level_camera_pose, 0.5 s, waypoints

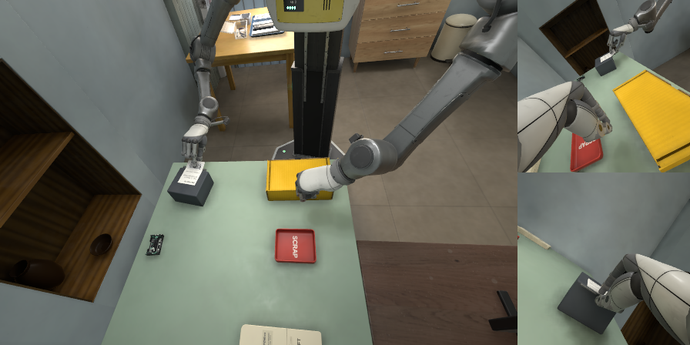R -326 631 551, -18 74 -64, -20 -67 -71, 0, tips 17 42 135, 18 62 136, 6 47 80, -11 44 72. L 64 595 362, -4 99 10, 100 5 -6, 0, tips 17 -42 134, 18 -55 135, 7 -47 74, -11 -45 65. Base. Camera 715, -11 79 60, 99 14 0
R418658388482574436480433429000t500500500i500500500m500500500r500500500 L516649340496599510600505494000t500500500i500500500m500500500r500500500 B500500500

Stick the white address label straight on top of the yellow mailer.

R418657388482574436480433429000t501512495i502486494m501500495r500500495 Lt501497499i501503499
